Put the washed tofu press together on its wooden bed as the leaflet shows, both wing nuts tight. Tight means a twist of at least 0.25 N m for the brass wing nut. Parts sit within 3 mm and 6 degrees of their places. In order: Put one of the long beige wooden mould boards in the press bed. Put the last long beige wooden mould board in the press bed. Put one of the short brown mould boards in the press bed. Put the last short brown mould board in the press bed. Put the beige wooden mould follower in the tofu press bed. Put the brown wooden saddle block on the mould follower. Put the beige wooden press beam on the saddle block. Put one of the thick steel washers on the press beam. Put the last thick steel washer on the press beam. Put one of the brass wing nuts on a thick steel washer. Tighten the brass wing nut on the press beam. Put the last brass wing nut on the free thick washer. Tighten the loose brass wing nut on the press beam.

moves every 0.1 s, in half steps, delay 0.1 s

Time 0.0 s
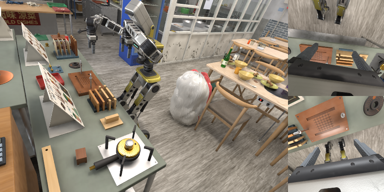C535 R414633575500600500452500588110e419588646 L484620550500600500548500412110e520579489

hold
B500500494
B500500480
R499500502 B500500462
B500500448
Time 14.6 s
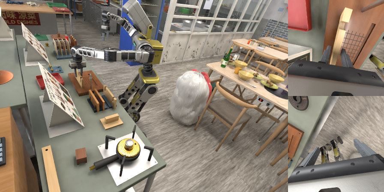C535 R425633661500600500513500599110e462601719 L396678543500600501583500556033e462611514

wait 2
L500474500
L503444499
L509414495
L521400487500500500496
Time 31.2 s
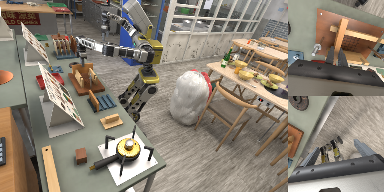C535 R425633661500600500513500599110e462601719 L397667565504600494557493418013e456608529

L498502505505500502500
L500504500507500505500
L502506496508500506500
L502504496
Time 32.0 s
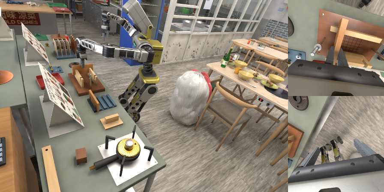C535 R425633661500600500513500599110e462601719 L397669565500600500557500418013e457609525

L501536498
L501532498
L501522498
L501512498500500500519
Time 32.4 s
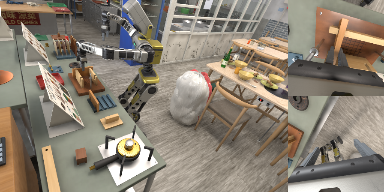C535 R425633661500600500513500599110e462601719 L397676565500600500557500418013e457613525

L500504500
hold
hold
hold
hold
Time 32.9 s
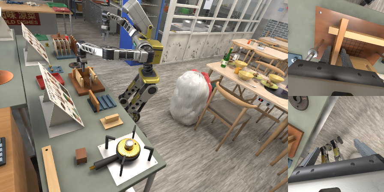C535 R425633661500600500513500599110e462601719 L397677565500600500557500418032e457613525

L500470500
L503442493500496500500e507462490
L513434455500478500500
L524444416500460500496
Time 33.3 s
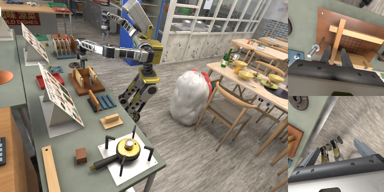C535 R425633661500600500513500599110e462601719 L399667561500600500562500422032e459607521

L529466388502448501500
L533488379500442500500
L535500376501438498500
L535504376501438498500
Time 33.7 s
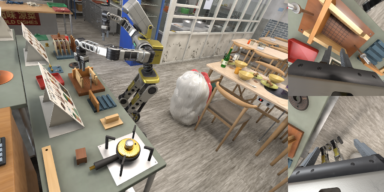C535 R425633661500600500513500599110e462601719 L405663536500600500589501455028e470604503

L537506376500438500500
L542504379498440499500
L552504381498440499500e568500445
L561506387500438500500e575496448
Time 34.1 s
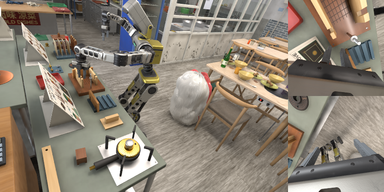C535 R425633661500600500513500599110e462601719 L415664509500600500600500500028e484605489

L574504397500438500500
L586504409501442498500
L593508423500446500500
L588516438500454500500
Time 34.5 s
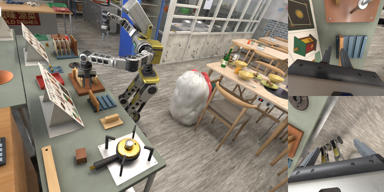C535 R425633661500600500513500599110e462601719 L433665488499600500590501543028e505606478

L559532460499470497500
L528542482499486497500
L509532495
L503514499
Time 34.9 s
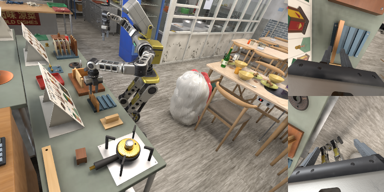C535 R425633661500600500513500599110e462601719 L441672483500600500583500556028e513609476

hold
hold
hold
L497520501
L497538501
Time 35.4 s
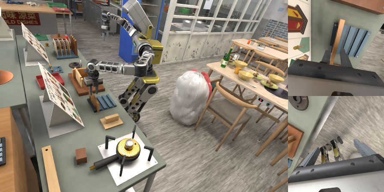C535 R425633661500600500513500599110e462601719 L441673483500600500583500556028e512610476

L500544500
L501540498
L501528498
L500514500
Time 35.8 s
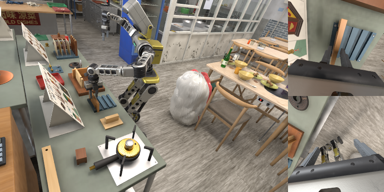C535 R425633661500600500513500599110e462601719 L441681483500600500583500556028e511612476

hold
hold
L500500500500500500472
hold
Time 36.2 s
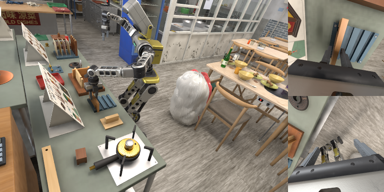C535 R425633661500600500513500599110e462601719 L441683483500600500583500556026e511612476

hold
hold
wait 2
L500472500
L500438500
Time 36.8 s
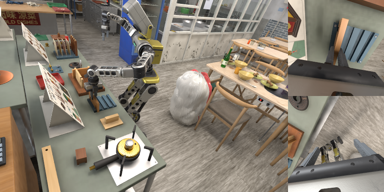C535 R425633661500600500513500599110e462601719 L441683483500600500583500556013e511612476

L500404500e513470499
L498386504500504500500e508464501
L491380520500516500500
L482388540501534498500
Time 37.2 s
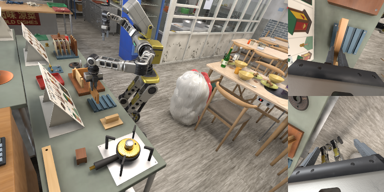C535 R425633661500600500513500599110e462601719 L440658485499600500586501551013e512605477

L469406565501556498500
L459424589500574500500
L455444603500586500500
L452458608500594500500e427468538
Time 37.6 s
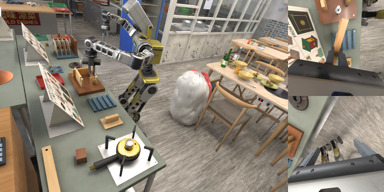C535 R425633661500600500513500599110e462601719 L433640502500600500600500501013e500598481

L449468611500596500500e425468546
L449474611500594500500
L453496602502588501500
L461522588502576501500
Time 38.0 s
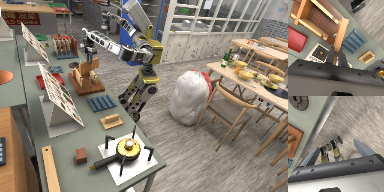C535 R425633661500600500513500599110e462601719 L422636526500600500577500436013e484594492

L473552560500552500500
L485572535500530500500
L492572514502514501500
L498560504
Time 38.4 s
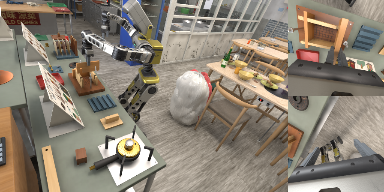C535 R425633661500600500513500599110e462601719 L418649535500600500556500417013e478599496

L501536498
L500514500
hold
hold
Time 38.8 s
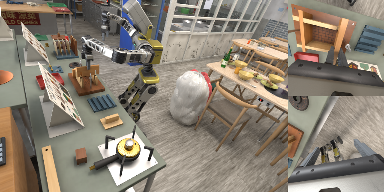C535 R425633661500600500513500599110e462601719 L418654535500600500556500417013e478602495

hold
L500504500
L500512500
L500514500
L500510500
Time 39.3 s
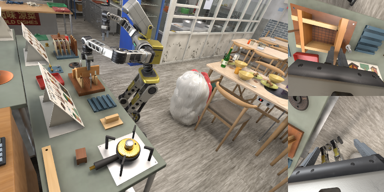C535 R425633661500600500513500599110e462601719 L418656535500600500556500417013e477603495

L500508500
L500510500e497496503
hold
hold
